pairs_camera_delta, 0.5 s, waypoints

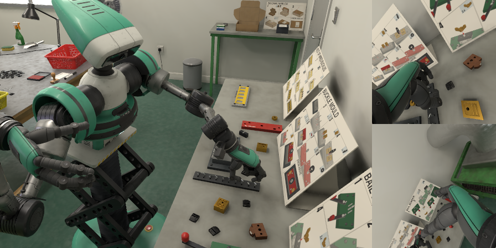R -191 47 558, 93 -5 35, 28 73 -63, 96, tips 15 -12 123, 21 106 124, 4 106 125, -13 107 122, -28 104 102. L 195 188 955, 4 87 50, -99 -3 13, 18, tips 17 -23 106, 17 -69 107, 6 -44 74, -10 -40 66, -21 -39 59. Base. Camera 731, -1 -86 -51

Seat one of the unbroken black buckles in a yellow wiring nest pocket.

R: position x=+0 y=+0 z=+0 | L: position x=+6 y=+34 z=+0 rotation rx=+1.5 ry=-0.3 rz=+1.9 grip=+1 thumb thumb_x=-1 thumb_y=+0 thumb_z=+1 index index_x=+0 index_y=-2 index_z=+0 middle middle_x=+0 middle_y=+0 middle_z=+1 ring ring_x=+0 ring_y=+0 ring_z=+0 little little_x=+0 little_y=+0 little_z=+0
